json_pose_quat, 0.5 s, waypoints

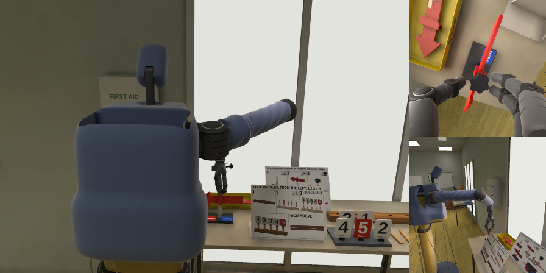R 732 -272 201, -1 0 -100, -96 -30 0, 48, tips 0 -36 176, 15 34 178, -15 35 178. Base. Camera -1218 -273 1040, 97 5 -25, 5 -100 1
{"arm": {"position": [0.732, -0.272, 0.201], "rotation": [0.001, 0.805, -0.593, -0.002], "gripper": 0.048, "thumb": [0.000, -0.036, 0.176], "index": [0.015, 0.034, 0.178], "middle": [-0.015, 0.035, 0.178]}, "base": [0.000, 0.000, 0.000]}

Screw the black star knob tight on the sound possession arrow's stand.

{"arm": {"position": [0.730, -0.269, 0.201], "rotation": [0.001, 0.988, -0.153, 0.002], "gripper": 0.047, "thumb": [0.000, -0.035, 0.176]}}
